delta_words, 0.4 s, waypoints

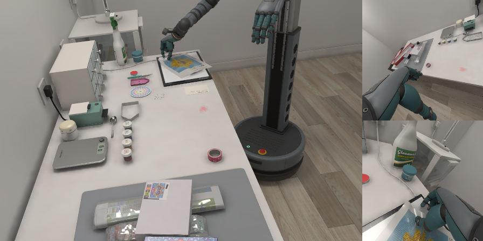R -141 691 1581, -18 98 -6, -63 -7 77, 16, tips 15 26 124, 15 68 125, 7 44 74, -10 40 66, -21 39 59. L 250 410 1065, 0 100 0, 62 0 79, 96, tips 15 12 123, 21 -106 124, 4 -106 125, -13 -107 122, -28 -104 102. Camera 1459, -5 58 82, 100 9 0

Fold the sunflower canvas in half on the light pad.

R right 2 up 25 near 1 tipaway 1 ccw 2 open 7t500493500i500506500m500499500r500500500l501500500 L right 0
